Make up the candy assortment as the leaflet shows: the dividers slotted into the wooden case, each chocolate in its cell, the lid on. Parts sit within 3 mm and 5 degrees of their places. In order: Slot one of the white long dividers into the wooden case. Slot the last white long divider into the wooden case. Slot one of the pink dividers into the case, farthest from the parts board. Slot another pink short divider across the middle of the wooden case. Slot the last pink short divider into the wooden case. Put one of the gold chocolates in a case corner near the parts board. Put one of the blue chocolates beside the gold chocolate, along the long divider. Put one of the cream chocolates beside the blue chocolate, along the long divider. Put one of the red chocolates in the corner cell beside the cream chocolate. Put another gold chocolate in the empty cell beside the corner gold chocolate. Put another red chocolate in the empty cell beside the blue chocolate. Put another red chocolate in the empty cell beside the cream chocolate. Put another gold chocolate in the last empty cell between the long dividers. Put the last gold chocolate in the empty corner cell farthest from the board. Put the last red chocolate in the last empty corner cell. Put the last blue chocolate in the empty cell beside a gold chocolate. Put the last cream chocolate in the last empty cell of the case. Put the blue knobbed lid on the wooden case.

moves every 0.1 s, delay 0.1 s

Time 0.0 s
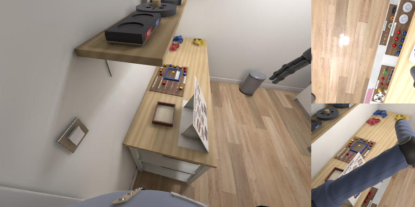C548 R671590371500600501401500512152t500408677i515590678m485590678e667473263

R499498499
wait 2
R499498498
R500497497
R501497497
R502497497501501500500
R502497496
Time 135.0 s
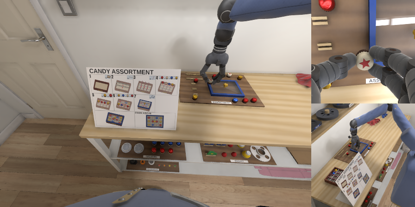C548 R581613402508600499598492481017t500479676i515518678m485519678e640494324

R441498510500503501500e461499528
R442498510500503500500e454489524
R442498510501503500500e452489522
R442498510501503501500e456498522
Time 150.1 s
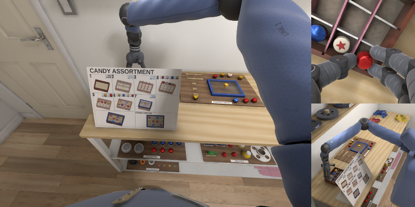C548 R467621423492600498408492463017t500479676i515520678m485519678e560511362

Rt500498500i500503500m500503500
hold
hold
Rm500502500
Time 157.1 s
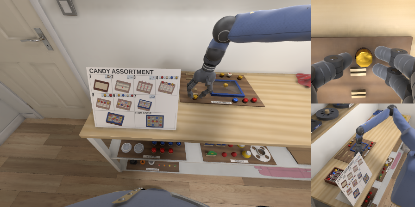C548 R561627383493600501401493515033t500472677i515527678m485527678e652511322

R498504499
hold
R499499499
hold
hold
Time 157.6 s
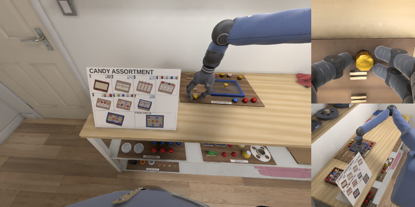C548 R561629382493600501401493515033t500472677i515527678m485527678e652512322

hold
Rt500505500i500495500m500494500
hold
Rt500505500i500495500m500494500
Rt500505500i500495500m500494499
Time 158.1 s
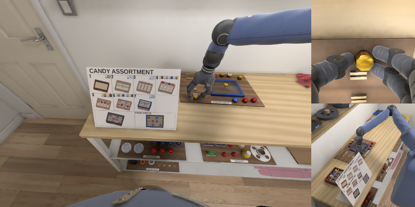C548 R561629382493600501401493515024t500476677i515523678m485522679e652512322

Rt500505500i500495500m500494499
Rt500499500i500495500m500499500
Rt500501500i500499500m500499500
Rt500505498i500498499m500496498
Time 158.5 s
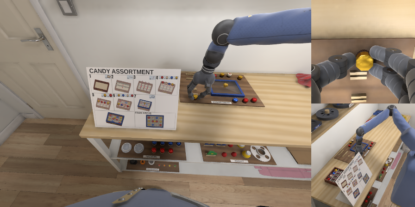C548 R561629382493600501401493515020t500477677i515519678m485520679e652512322

Rt500509497i500497498m500494498
hold
R499494500i500496499
R499485500
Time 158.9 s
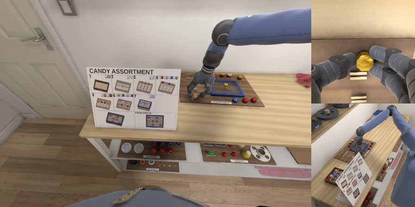C548 R561629382493600501401493515018t500479677i515519678m485519678e652512322

R495475501500496500500
R489467504500490500500
R475469510500483500500e478481512
R457479518500476500500e462481526
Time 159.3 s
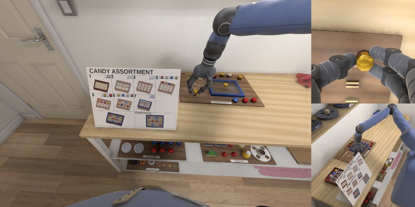C548 R558618384492600501400492505018t500479676i515519678m485519678e651507322

R445489524500473500500m500493498e450486535
R443496526500472500500t500508497i500495498e447492536
R444498525500472500500t500509497i500494498m500492497e446495534
R443499525501472500500e443495532
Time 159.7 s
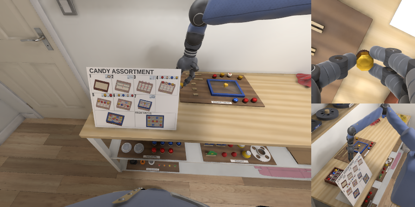C548 R536614395493600497407493464018t500479676i515519678m485519678e631500335

R442499524501472501500e441496529
R442499524500472501500e440496525
R448499523501475501500
R456501519501479500500
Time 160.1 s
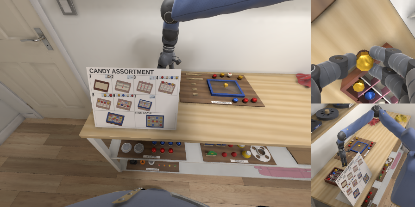C548 R511614406495600494430492429017t500479676i515519678m485519678e604497348

R467504514501483500500
R477508509501487501500
R487509505501492501500
R495507501501495500500
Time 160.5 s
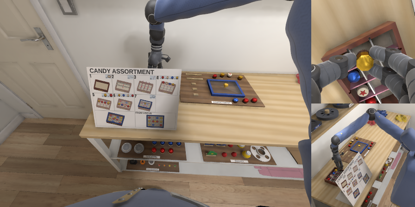C548 R499617412496600493449492415017t500479676i515519678m485519678e587497353

R498504499
R499501499
hold
hold
hold
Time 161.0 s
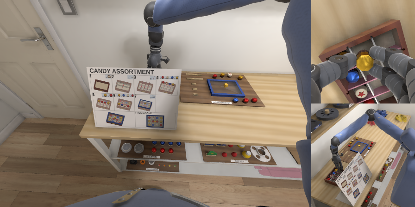C548 R498619412496600494451492413017t500479676i515519678m485519678e585499354

hold
R500499499
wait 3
R499502499500499500500
R499505499
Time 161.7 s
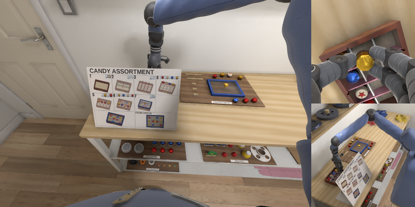C548 R498619412496600494451492413017t500479676i515519678m485519678e585499354

R499506499
R499505499
R499503499
R499501499
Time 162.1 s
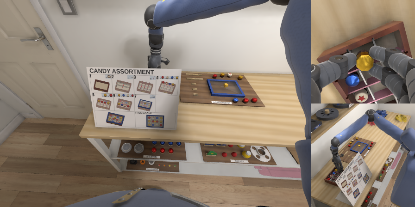C548 R498621412496600493452492413017t500479676i515519678m485519678e585500355

hold
hold
hold
Rt500504499i500497499m500496499
Rt500501500i500499500m500499500
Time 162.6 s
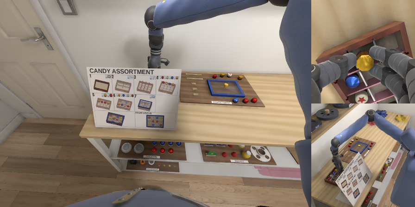C548 R498622412496600493452492413017t500479676i515519678m485519678e586501355

Rt500499500i500502500m500502500
Rt500498500i500503500m500503500
hold
hold
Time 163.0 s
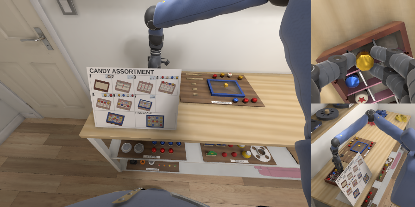C548 R498622412496600493452492413022t500477677i515521678m485521678e586501355

hold
hold
R491496494496500502500t500495500i500505500m500505500e494502502
R482494489493500504500
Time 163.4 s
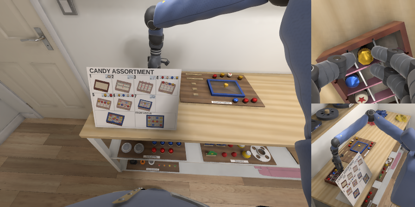C548 R498622412496600493452491413023t500476677i515522678m485522678e585501355

R478493487492500504500
R480495488492500504500
R487499493
R496504497
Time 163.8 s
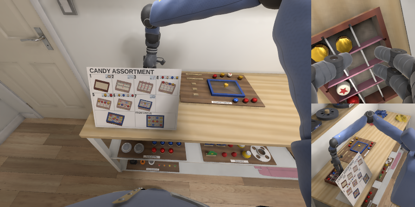C548 R490620407490598482453479414033t500471677i515526678m485527678e582503357

R501504498
R502501498
R502499499
R501499499
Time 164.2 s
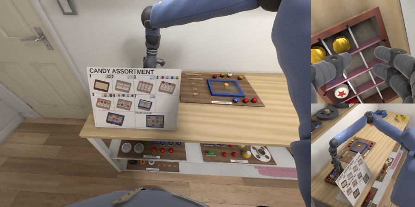C548 R490621406489598481453479414033t500471677i515527678m485527678e583504357

R501499499
R500498499
R498493499
R496489500
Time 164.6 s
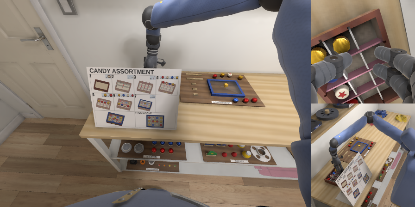C548 R491621406489598481453478414033t500471677i515527678m485527678e583504357

R497492500
R499497499
hold
hold
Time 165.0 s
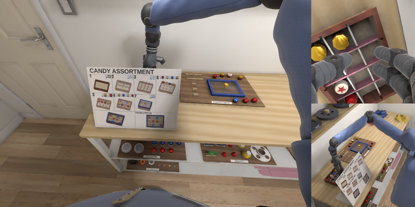C548 R490619406489598481453478414033t500471677i515527678m485527678e583503356

R504493498
R511488497
R524489495
R535495493501499499500e527493491
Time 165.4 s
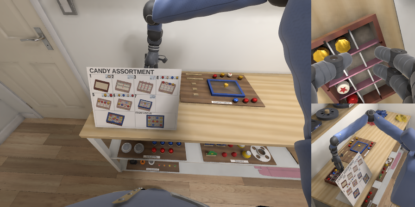C548 R494616405489598481453479414033t500471677i515527678m485527678e585501355

R546498491e535492487
R552498489501499499500
R556498489
R556498489501500499500
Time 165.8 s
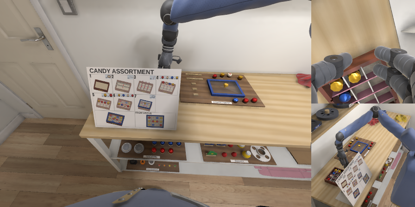C548 R515615402490598483454481413033t500471677i515527678m485527678e601497349

R556499489e541496479
R555499488501499499500
R555498489501499498500
R556499489501499498500
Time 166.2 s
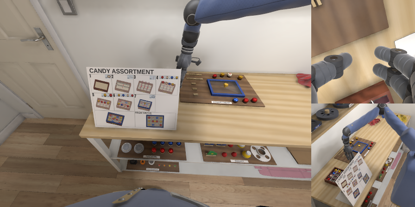C548 R539615397491598485454483413033t500471677i515527678m485527678e621496339

R556499489e536498475
R556498489501500499500e534497473
R556498489501500498500e533499473
R555498489501499498500e532501473
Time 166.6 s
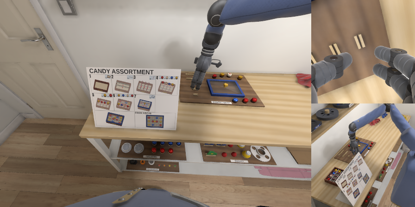C548 R564615393492599487454485412033t500471677i515527678m485527678e638494327

R554498489501499499500e531502472
R555499489501499499500e530503471
R555499489501499498500e528504471
R555498489501500498500e526503471
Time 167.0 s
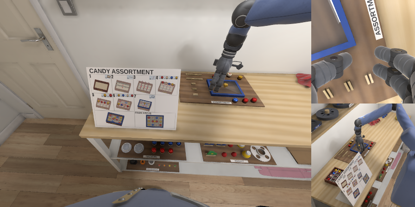C548 R589615388493599488456487411033t500471677i515527678m485527678e652495313

R555498489501500498500e525505472
R555498489e524506472
R556498490501499499500e523507471
R556499489502499498500e521507472
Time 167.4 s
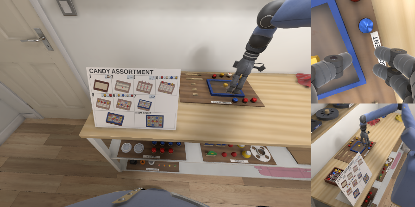C548 R614615383494599490456488411033t500471677i515527678m485527678e664497300

R556498489e520507472
R554498489e518509475
R547500491501500498500e514508479
R537504493e511508485
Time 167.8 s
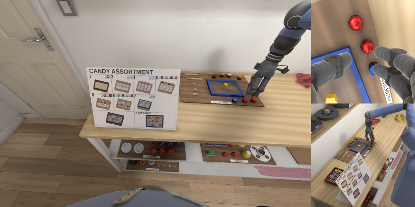C548 R638615379495600492456491411033t500471677i515527678m485527678e673500287

R525507495501499499500e507508492
R515509496
R506508498
R501505499
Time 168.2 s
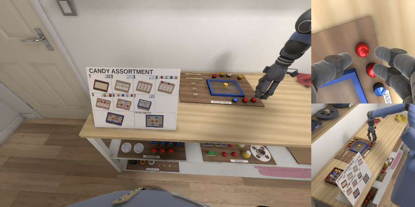C548 R648619377496600493457492410033t500471677i515527678m485527678e676503281

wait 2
R499498499
hold
R499499499
R499504500500500499500
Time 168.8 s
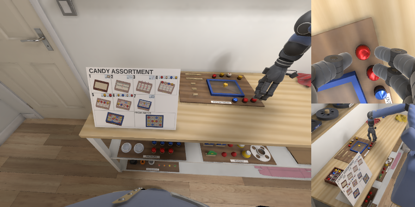C548 R649620377496600493457492410033t500471677i515527678m485527678e677503281

R499509500
R499512499
R499512499
R499509499
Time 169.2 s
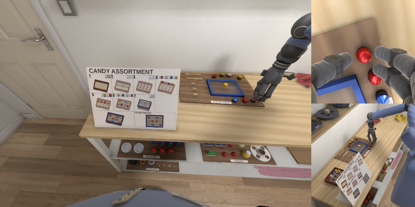C548 R649624377497600493457492410033t500471677i515527678m485527678e677505282

R499506499
R499503499
R499501499e502508502
Re503508501
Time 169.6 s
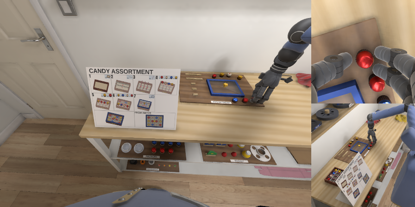C548 R649628377497600493457492410033t500471677i515527678m485527678e677507283

hold
hold
hold
hold
hold
